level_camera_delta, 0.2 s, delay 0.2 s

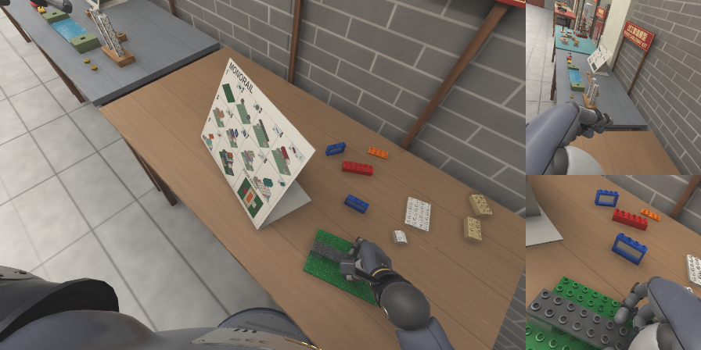R 217 654 182, -27 95 12, 43 1 90, 16, tips 17 25 107, 17 67 107, 6 45 64, -10 42 57, -22 42 51. L -278 121 370, 54 56 63, 72 8 -69, 96, tips 15 12 123, 21 -106 124, 4 -106 125, -13 -107 122, -28 -104 102. Base. Head 13 55. Camera 681, 0 82 57, 100 0 0

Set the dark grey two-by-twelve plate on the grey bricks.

R500499500500500500505t499496501i499504500m500500499r500500499l500501499 L500500500
